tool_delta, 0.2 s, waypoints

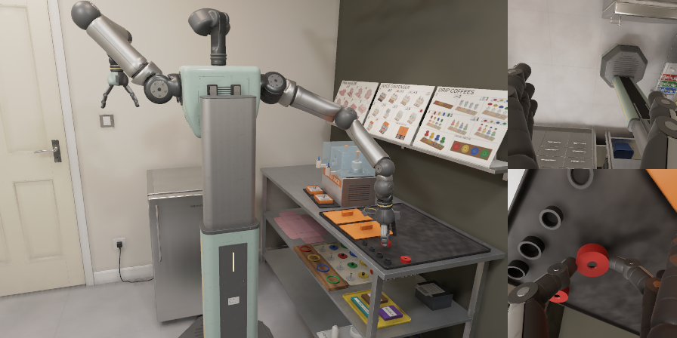R 559 685 1340, 12 99 -7, 47 0 88, 32, tips 0 -25 145, 23 89 140, 0 24 146, -23 83 143. L -623 163 1675, 0 100 0, 96 0 30, 126, tips 0 76 145, 23 -74 147, 0 -74 147, -23 -74 147. Base. Camera 728, 0 27 96, 100 -1 0

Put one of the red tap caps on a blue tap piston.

R526473477500500500485t500511497i500501500m500484495r500497502 L500500500500500500500
